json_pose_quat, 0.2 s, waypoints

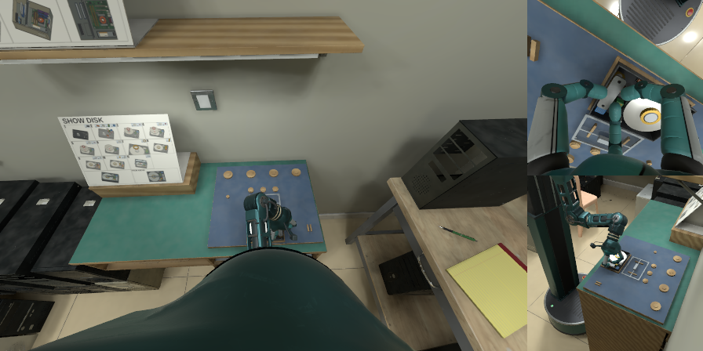R 390 -18 902, -1 -6 -100, -17 98 -6, 21, tips 0 -21 137, 15 9 136, -15 9 136. Base. Head 7 54. Camera 103 9 1673, 58 7 -81, 12 -99 0
{"arm": {"position": [0.390, -0.018, 0.902], "rotation": [0.008, 0.084, -0.996, 0.030], "gripper": 0.021, "thumb": [0.000, -0.021, 0.137], "index": [0.015, 0.009, 0.136], "middle": [-0.015, 0.009, 0.136]}, "base": [0.000, 0.000, 0.000], "head": [0.122, 0.943]}

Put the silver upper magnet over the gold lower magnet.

{"arm": {"gripper": 0.006, "thumb": [0.000, -0.017, 0.135], "index": [0.014, 0.008, 0.135], "middle": [-0.015, 0.007, 0.135]}}
